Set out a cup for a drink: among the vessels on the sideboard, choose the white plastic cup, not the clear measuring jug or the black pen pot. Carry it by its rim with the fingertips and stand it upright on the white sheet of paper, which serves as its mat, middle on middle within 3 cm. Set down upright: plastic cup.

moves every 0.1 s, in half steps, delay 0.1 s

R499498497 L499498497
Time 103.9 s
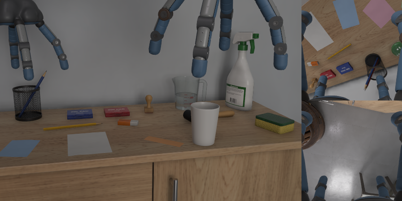C515 R528515395497600509593506465195t500390679i609500679m500609679r391500679e427457374 L417533459503600499413502451195t500610679i610500679m500390679r390500679e321471414

R500500507501500498500t500506500i494500500m500494500r506500500 L492496498
R498502522504502498500t500512500i489500500m500489500r511500500 L480494495
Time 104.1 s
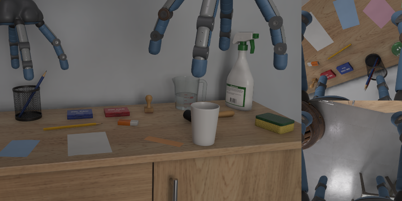C515 R528515396498599510593506465195t500392679i608500679m500608679r392500679e427457374 L417533459503600499413502451195t500610679i610500679m500390679r390500679e321471414

R495506544509504496500t500511500i489500500m500489500r511500500 L465490493
R491510562514506492500t500509500i489500500m500489500r511500500 L450486491
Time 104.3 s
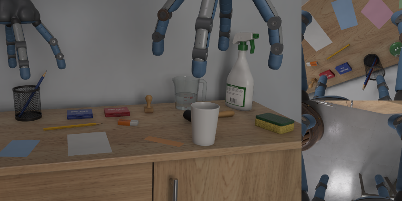C515 R528516401499599513593506464178t500401679i599500679m500599679r401500679e426456375 L413532459504600499413503451195t500610679i610500679m500390679r390500679e318472412

R490520575517508487500t500506500i489500500m500489500r511500500 L440484487
R491530581521510485500t500505500i489500500m500489500r511500500 L437484488
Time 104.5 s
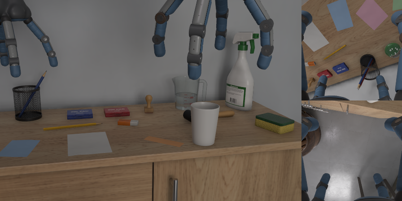C515 R527518410504598519592504461168t500406679i593500679m500593679r407500679e422455375 L407530458504600499413503451195t500610679i610500679m500390679r390500679e313472408

R495538583525510485500t500505500i489500500m500489500r511500500 L448486490
R496544581526512483500t500507500i489500500m500489500r511500500 L463488492
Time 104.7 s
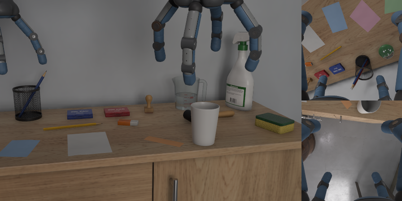C515 R526522419510596527591503458158t500409679i586500679m500586679r414500679e419455375 L400529457504600499413503451195t500610679i610500679m500390679r390500679e308472406

R497550580527512481500t500508500i489500500m500489500r511500500 L480492495
R501554577527512481500t500508500i496500500m500496500r504500500 L493498496
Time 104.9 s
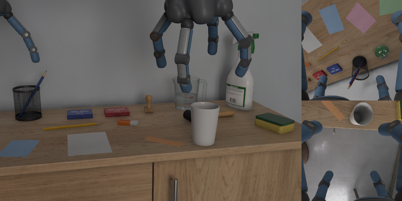C515 R526527429517592535589501454146t500414679i579500679m500579679r421500679e415455373 L398528457504600499413503451195t500610679i610500679m500390679r390500679e306472405

R503556569524510484500t500508500i496500500m500496500r504500500
R504554560522508487500t500509500i497500500m500497500r503500500
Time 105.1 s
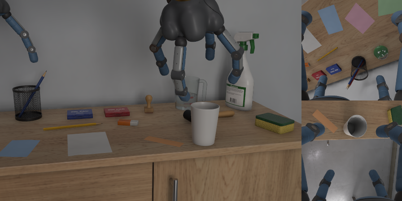C515 R527533437524588542587500450139t500419679i578500679m500578679r422500679e413456371 L398528457504600499413503451195t500610679i610500679m500390679r390500679e306472405

R507550546518508490500t500501500i493500500m500493500r507500500
R509544536512506491500t500509500i479500498m500479498r521500498
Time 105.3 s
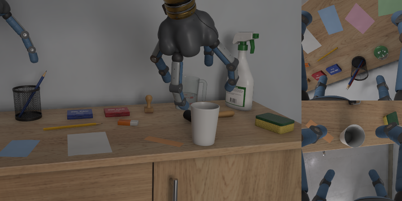C515 R527539443528584547585500448132t500423679i575500679m500575679r425500679e414457370 L398528457503600499413502451195t500610679i610500679m500390679r390500679e306472405

R509534524509504493500t500502500i500500499m500500499r500500499
R508522514t500507499i495500499m500495499r505500499 L499498497
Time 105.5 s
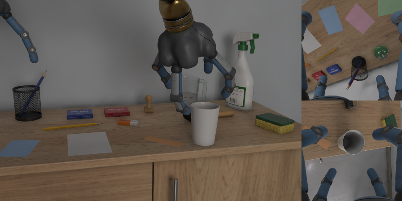C515 R528543447531582549584500446118t500427679i564500678m500564678r436500678e415458370 L398528456503600499413502451195t500610679i610500679m500390679r390500679e306472405

R506512506t500499500i511500501m500511501r489500501
hold
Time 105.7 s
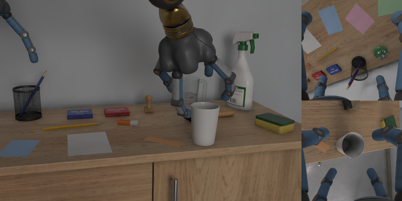C515 R529544448531581549584500446120t500428679i568500678m500568678r432500678e416458370 L398528457503600499413502451195t500610679i610500679m500390679r390500679e306472405

R501500498t500497500
hold
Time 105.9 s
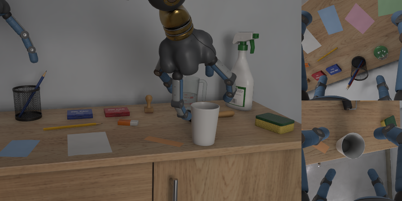C515 R529545448531581549584500446129t500426679i574500679m500574679r426500679e417458370 L398528457503600499413502451195t500610679i610500679m500390679r390500679e306472405

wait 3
R501498494 L501496494
hold
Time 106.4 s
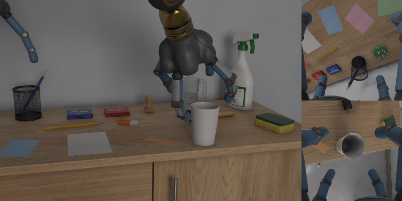C515 R529545448531581549584500446130t500425679i575500679m500575679r425500679e417458370 L398528456503600499413502451195t500610679i610500679m500390679r390500679e306472405

hold
R501500498
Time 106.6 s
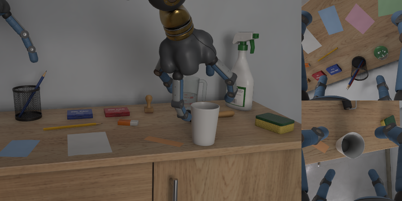C515 R529544448531581549584500446130t500425679i575500679m500575679r425500679e416458370 L398528456503600499413502451195t500610679i610500679m500390679r390500679e306472405

R504510505
R507522511
